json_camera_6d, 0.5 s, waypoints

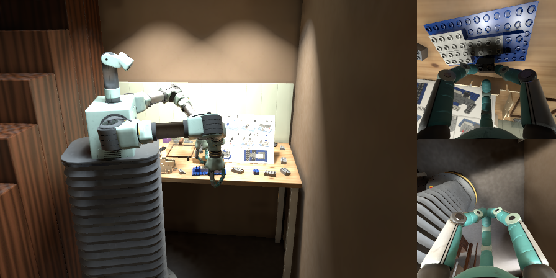R 34 221 1581, 1 94 34, 61 27 -75, 0, tips 0 -7 146, 5 5 147, -8 5 147. L -13 121 1868, 15 87 48, -91 31 -28, 30, tips 0 25 147, 22 -13 147, -16 -10 144. Base. Camera 810, -1 -94 -34
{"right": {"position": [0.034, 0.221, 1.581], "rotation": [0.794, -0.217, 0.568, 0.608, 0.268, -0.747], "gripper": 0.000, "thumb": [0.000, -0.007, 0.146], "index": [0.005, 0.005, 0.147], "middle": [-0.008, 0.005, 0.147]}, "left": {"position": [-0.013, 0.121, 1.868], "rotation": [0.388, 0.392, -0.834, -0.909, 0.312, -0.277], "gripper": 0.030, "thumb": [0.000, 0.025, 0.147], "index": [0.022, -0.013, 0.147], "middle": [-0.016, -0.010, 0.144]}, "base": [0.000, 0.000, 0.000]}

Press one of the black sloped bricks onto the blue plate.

{"right": {"position": [0.034, 0.221, 1.581], "rotation": [0.794, -0.218, 0.568, 0.608, 0.268, -0.747], "gripper": 0.000, "thumb": [0.000, -0.004, 0.144], "index": [0.001, 0.002, 0.145], "middle": [-0.003, 0.004, 0.145]}, "left": {"position": [-0.013, 0.140, 1.875], "rotation": [0.397, 0.390, -0.831, -0.905, 0.315, -0.285], "gripper": 0.015, "thumb": [0.000, 0.020, 0.145], "index": [0.018, -0.007, 0.144], "middle": [-0.016, -0.010, 0.144]}, "base": [0.000, 0.000, 0.000]}
